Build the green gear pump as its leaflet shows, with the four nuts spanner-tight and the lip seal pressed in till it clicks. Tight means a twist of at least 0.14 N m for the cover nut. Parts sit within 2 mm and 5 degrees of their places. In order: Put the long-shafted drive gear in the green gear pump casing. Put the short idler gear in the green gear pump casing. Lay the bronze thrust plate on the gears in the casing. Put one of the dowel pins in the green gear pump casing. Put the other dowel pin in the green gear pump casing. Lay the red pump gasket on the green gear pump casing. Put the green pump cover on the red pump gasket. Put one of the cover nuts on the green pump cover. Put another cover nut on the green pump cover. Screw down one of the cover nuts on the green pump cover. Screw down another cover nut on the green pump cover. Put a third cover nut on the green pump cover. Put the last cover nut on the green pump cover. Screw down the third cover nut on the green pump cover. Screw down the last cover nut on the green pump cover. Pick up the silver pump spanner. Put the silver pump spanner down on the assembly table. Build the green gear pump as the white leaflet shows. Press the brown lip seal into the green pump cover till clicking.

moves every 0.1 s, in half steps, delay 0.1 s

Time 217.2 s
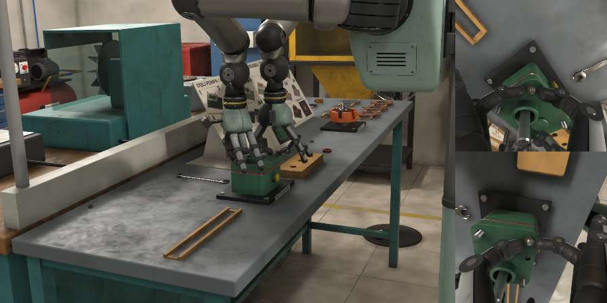C514 R531603639500600500597500478013t500483629i523589640m500514630r477580644e559500700 L504605625500600500460500592016t500518629i523400631m500484631r477398629e487497563

R500498500500460500500t500503500m500499500 L502498499500460500500t500495500m500505500
R500498500500416500500t500505498i500508493m500495497r500511492e496480495 L502498499502416499500
R502498499502420499500t500501500i500503497m500499500r500504496 L502500499502420499500t500496500
R502498499502450499500t500501499m500498499 L502500499500452500500t500498498i500498498m500505497r500501501
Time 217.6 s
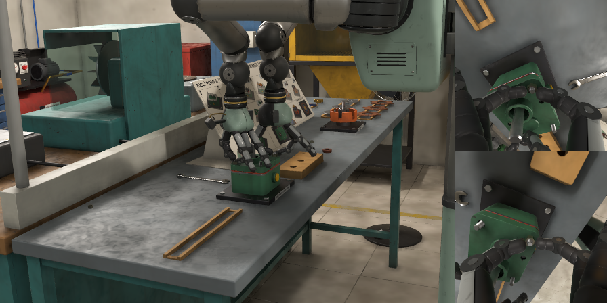C514 R530603640500600500600500508010t500485629i523601631m500512630r477601631e558498699 L504605626500600500433500575010t500515629i523400632m500488631r477398629e486499563

R502500499500508500500t500506497i500497502m500491496r500499500 L503498497500508500500t500495496i500501501m500510494r500505504
R502498499500566503500t500511494i500494505m500483490r500498502 L503498497500564500500t500496497i500503502m500508496r500506505
R503498497501594502500t500512493i500494505m500482489r500496503 L502498499498594501500t500495497i500504503m500508496r500506505e505472509
R503500497500598500500t500512493i500494505m500483489r500495503 L502498499498600501500t500494497i500504503m500509496r500506505
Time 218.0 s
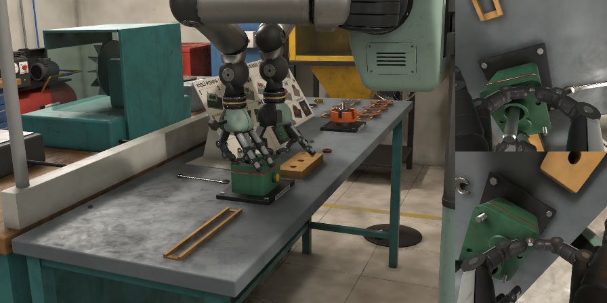C514 R530603640500600500600500506007t500486629i523599632m500511630r477596635e558498699 L504605625500600500435500576007t500514629i523402634m500490630r477401633e486500562

R502500499500598500500t500510494i500493505m500485491r500495504e501514502 L500498497498600501500t500493496i500507505m500510495r500506505
R502500499500596500500t500509495i500493504m500487493r500493504 L500498497500596500500t500494497m500509496r500507505
R502500499500566500500t500508495i500493504m500488493r500493504 L502500499500566500500t500495497i500507504m500507496r500504503
R502500499500526500500t500507496i500493504m500490494 L503500497i500506504m500506497
